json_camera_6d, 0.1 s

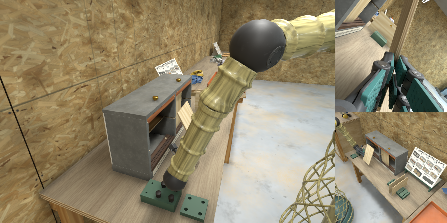R 114 154 865, 38 -35 86, 82 -31 -49, 6. Base. Camera 632, -1 -91 -42
{"arm": {"position": [0.114, 0.154, 0.865], "rotation": [-0.435, -0.884, -0.174, 0.818, -0.307, -0.487], "gripper": 0.006}, "base": [0.000, 0.000, 0.000]}

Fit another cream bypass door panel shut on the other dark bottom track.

{"arm": {"position": [0.092, 0.150, 0.869], "rotation": [-0.434, -0.883, -0.178, 0.818, -0.304, -0.488], "gripper": 0.000}, "base": [0.000, 0.000, 0.000]}
